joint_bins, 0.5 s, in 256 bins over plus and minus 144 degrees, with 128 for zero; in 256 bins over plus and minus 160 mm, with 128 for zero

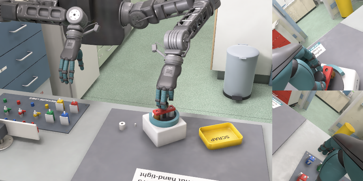R joints 107 11 -92 107 -111 90 -83, 450 88 176, 0 0 -100, 100 0 0, 96, tips 15 -12 123, 21 106 124, 4 106 125, -13 107 122. L joints -12 110 6 104 97 -43 17, 538 462 147, 0 0 -100, -100 7 0, 21, tips 17 -29 124, 24 -65 125, 6 -66 125, -10 -43 56. Torso joints 274. Camera 1470 642 753, -83 -25 -50, -27 96 -3

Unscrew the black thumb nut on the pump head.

128 128 128 128 128 128 128 255 128 128 128 128 128 128 128 128 128 128 128 128 117 136 138 131 111 108 184 18 126 134 131 128 125 129 128 126 129 128 128 128 128
